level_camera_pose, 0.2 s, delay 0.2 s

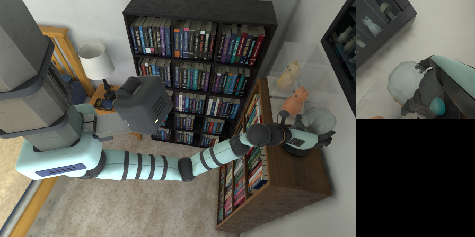R 486 573 390, 70 23 68, 69 1 -72, 96, tips 15 -10 123, 26 104 125, 5 103 126, -16 100 122, -38 96 106. Base. Camera 2062, 0 80 59, 100 1 0
R622643347570523568569501428096t500500500i500500500m500500500r500500500l500500500 B500500500

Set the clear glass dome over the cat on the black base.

R622656347570523568569501428083t501528503i503488503m499488501r498493501l500501499
